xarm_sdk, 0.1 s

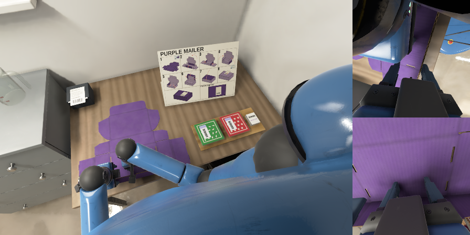R 353 45 795, 0 0 -100, -11 -99 0, 68. L 344 151 835, 24 -5 -97, -95 18 -24, 58. Base. Camera 89 -29 1598, 46 -21 -86, -42 -91 0
right.set_servo_cartesian([352.7, 45.5, 795.0, 180.0, -0.1, -6.2])
right.set_gripper_position(613)
left.set_servo_cartesian([343.8, 150.7, 834.6, -165.9, -0.1, -100.7])
left.set_gripper_position(527)
base.move(0.0, 0.0, 0.0)

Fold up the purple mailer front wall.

right.set_servo_cartesian([351.2, 42.1, 786.8, 180.1, -0.4, -6.0])
right.set_gripper_position(412)
left.set_servo_cartesian([317.4, 156.1, 819.0, -165.7, 0.0, -100.7])
left.set_gripper_position(230)
